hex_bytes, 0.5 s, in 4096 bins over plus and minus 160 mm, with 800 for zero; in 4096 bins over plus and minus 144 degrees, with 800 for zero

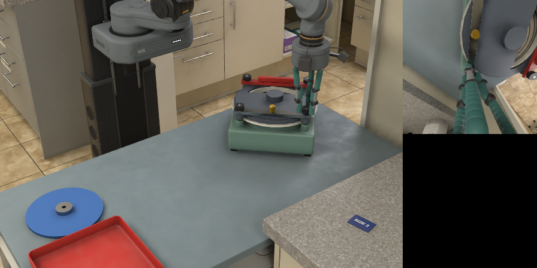R 271 843 1479, -1 100 0, -61 0 79, 26. Base. Camera 993, -2 53 85, 100 3 0

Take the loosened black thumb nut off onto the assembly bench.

8037FB7F08007FF46DD64800800800
